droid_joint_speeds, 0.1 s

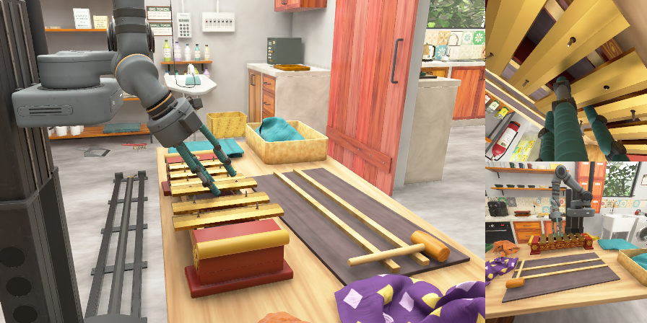R joints -21 104 45 130 72 39 -89, 400 -201 124, 54 7 -84, -84 -6 -55, 54. Torso joints 845. Base. Camera 326 -1002 440, 15 94 -32, 99 -16 0

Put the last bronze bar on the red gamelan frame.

[-0.07, 0.06, 0.10, -0.05, 0.09, -0.01, -0.09, 0.67, 0.000, 0.000, 0.000, 0.00]
